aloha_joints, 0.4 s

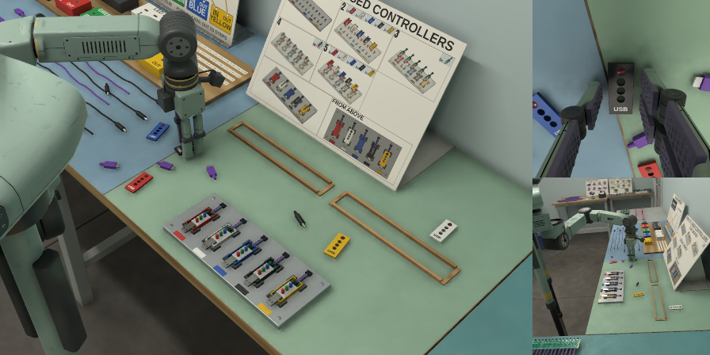R joints -54 97 90 115 84 88 -24, 672 -27 22, 0 0 -100, -59 -80 0, 36. Torso joints 601. Base. Camera -309 -611 1006, 66 28 -69, 39 -92 0
[-0.943, 1.685, 1.567, 2.003, 1.465, 1.528, -0.421, 0.30, 0.601, 0.000, 0.000, 0.000]

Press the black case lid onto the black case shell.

[-0.942, 1.683, 1.570, 2.003, 1.468, 1.525, -0.422, 0.10, 0.601, 0.000, 0.000, 0.000]
